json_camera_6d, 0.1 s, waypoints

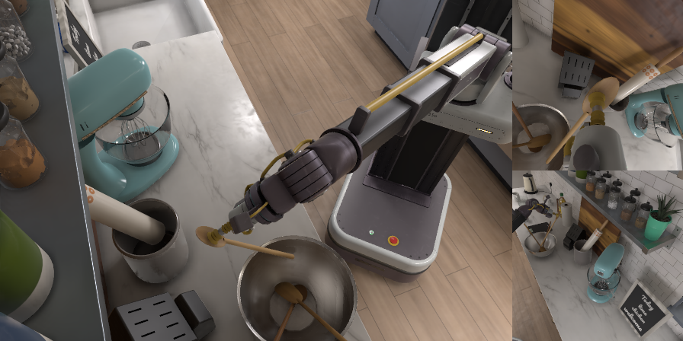R -74 113 697, -77 54 35, -62 -76 -20, 0. Camera 1012, 0 -56 -83
{"arm": {"position": [-0.074, 0.113, 0.697], "rotation": [-0.157, 0.371, -0.915, -0.624, -0.755, -0.199], "gripper": 0.000}}

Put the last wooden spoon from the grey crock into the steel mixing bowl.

{"arm": {"position": [-0.063, 0.132, 0.727], "rotation": [-0.310, 0.379, -0.872, -0.737, -0.676, -0.031], "gripper": 0.000}}
